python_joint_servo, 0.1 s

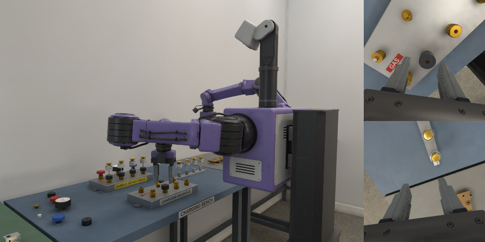R joints 142 33 19 71 113 94 -103, 578 -385 237, 0 0 -100, 98 -18 0, 50. L joints 95 45 82 116 -57 -102 -138, 436 126 91, 0 0 -100, -87 -50 0, 50. Torso joints 749. Base. Camera -340 908 405, 65 -75 -6, -76 -65 0
right.servo_j([2.477, 0.581, 0.339, 1.244, 1.980, 1.633, -1.789])
right.gripper.move(0.050)
left.servo_j([1.656, 0.786, 1.436, 2.018, -0.999, -1.776, -2.409])
left.gripper.move(0.050)
torso.move(0.749)
base.move(0.000, 0.000, 0.000)

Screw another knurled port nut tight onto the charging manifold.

right.servo_j([2.476, 0.579, 0.340, 1.244, 1.981, 1.633, -1.789])
left.servo_j([1.729, 0.914, 1.416, 2.044, -0.932, -1.809, -2.311])
